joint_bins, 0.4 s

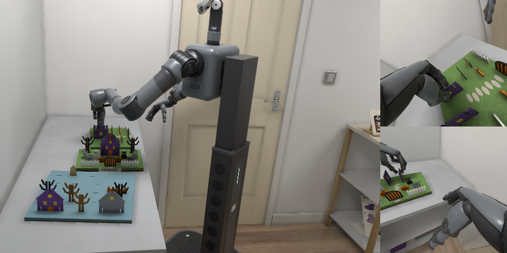R joints 26 72 -59 114 -135 27 -108, 430 -110 77, -10 52 -85, 99 2 -10, 96, tips 17 -13 122, 29 106 123, 6 107 125, -18 107 121. L joints 20 47 -34 99 60 -49 -14, 580 191 77, 2 -6 -100, -70 71 -5, 12, tips 17 -32 123, 25 -60 125, 6 -60 124, -14 -43 58. Torso joints 808. Base. Camera -811 1639 764, 47 -82 -32, -85 -52 9

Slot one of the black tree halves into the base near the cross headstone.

128 128 128 128 128 128 128 255 128 128 128 128 128 128 128 128 128 128 128 128 99 156 155 167 122 123 161 56 128 127 129 128 129 128 128 128 129 128 129 132 128 128 128 128
